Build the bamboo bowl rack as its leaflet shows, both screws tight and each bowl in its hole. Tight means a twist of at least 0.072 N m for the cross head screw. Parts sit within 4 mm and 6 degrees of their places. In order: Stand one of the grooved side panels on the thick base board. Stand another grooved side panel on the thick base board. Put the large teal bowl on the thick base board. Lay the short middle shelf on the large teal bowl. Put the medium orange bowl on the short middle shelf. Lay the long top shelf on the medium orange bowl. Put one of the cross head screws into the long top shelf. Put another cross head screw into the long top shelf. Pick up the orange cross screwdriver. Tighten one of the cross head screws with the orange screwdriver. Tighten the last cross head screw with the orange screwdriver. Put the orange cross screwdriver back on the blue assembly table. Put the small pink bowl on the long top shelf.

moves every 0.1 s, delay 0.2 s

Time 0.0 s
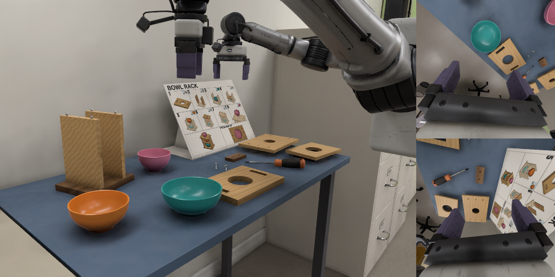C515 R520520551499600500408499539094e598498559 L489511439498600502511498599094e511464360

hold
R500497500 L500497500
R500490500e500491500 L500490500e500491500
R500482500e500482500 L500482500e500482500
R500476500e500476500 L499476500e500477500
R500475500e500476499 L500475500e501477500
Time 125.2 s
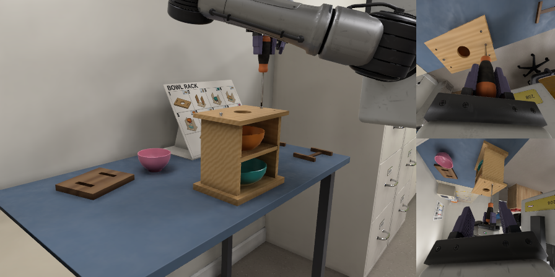C515 R556494552469574440595521476050e646487593 L539499498500600500596500528029e491470435

L500499499501446500500e503484493
L500499500500444500500
L500500501500444500500e505481494
L498500501500444499500
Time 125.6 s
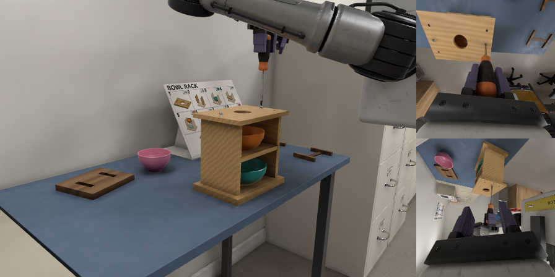C515 R556493552469574440595521476050e646487593 L540497498500600500569500573029e492465433

L499499500500444500500
L500500500500444500500e507481494
L500500500500445500500
L499499501500444500500
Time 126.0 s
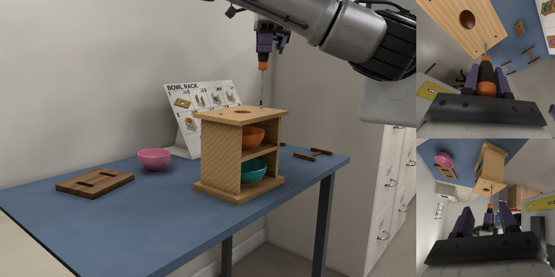C515 R556494552469574440595521476050e646487593 L539497499500600500503500600029e494458431

L500499500500444500500e509481494
L500500499501444500500
L500500500500444500500e511480494
L500499500500444500500
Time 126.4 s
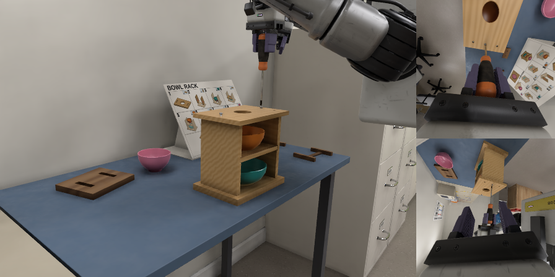C515 R556494552469574440595521476050e646487593 L539497499500600500421500562029e498450428

L500499500500444500500e513479496
L500500500500445500500
L500500500500445500500e515479496
L500500500500444500500
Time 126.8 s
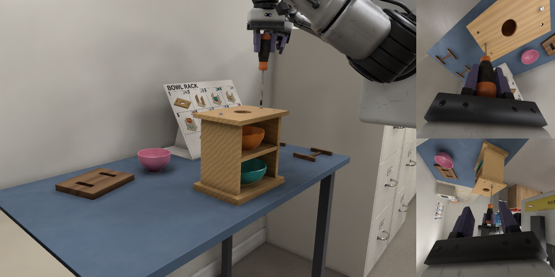C515 R556493552469574440595521476050e646487593 L539497499500600500401500483029e503442426

L499499500500444500500
L499499500500444500500e520478497
L500499499501445500500
L502499499501444501500
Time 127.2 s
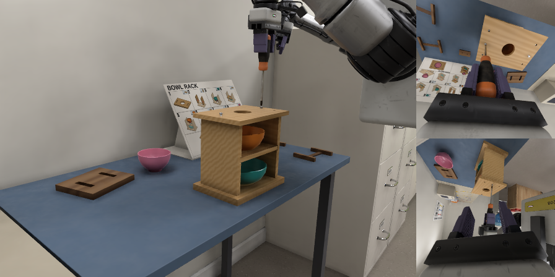C515 R556494552469574440595521476050e646487593 L539497499500600500445500416029e509433425

L500500500500444500500
L500501500500448500500e513489501
L500504500500467500500
L500508500500492500500
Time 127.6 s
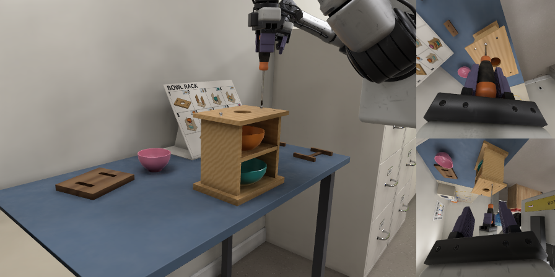C515 R556494552469574440595521476050e646487593 L539497498500600500525500403029e518424424

L500507500500521500500
L499505500500544500500
L500505500500555500500e477522502
L500504500500557500500e479521502
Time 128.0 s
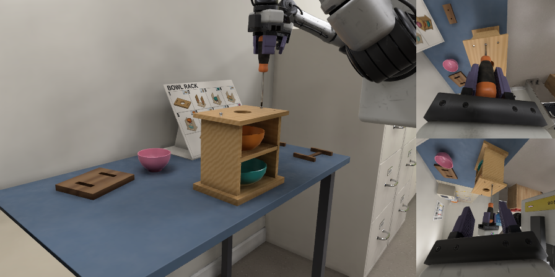C515 R556493552469574440595521476050e646487593 L539499498500600500540500408029e518425425

L500504500500557500500e480522503
L499504500500557500500e480524503
L499504500500557500500e482524504
L499504500500557500500e484523504
